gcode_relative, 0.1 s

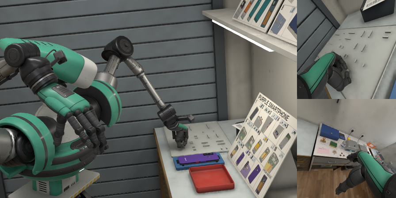R 414 -413 1301, 0 0 -100, 100 0 0, 96, tips 15 -12 123, 21 106 124, 4 106 125, -13 107 122, -28 104 102. L 190 631 858, 1 0 -100, 0 -100 0, 0, tips 17 -35 107, 19 -56 109, 6 -44 74, -10 -40 66, -21 -39 60. Base. Camera 997 -1182 1650, -45 85 -27, 89 44 -9

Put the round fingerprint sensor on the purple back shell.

T2 G91 G1 X0.0 Y0.0 Z0.0 A0.0 B0.0 C0.0 S0.0
T2 M100 (thumb) 1.0 -1.6 -0.3
T2 M100 (index) 1.0 1.2 0.0
T2 M100 (middle) 0.1 0.1 -2.7
T2 M100 (ring) 0.0 0.2 -2.8
T2 M100 (little) 0.9 0.4 -2.2
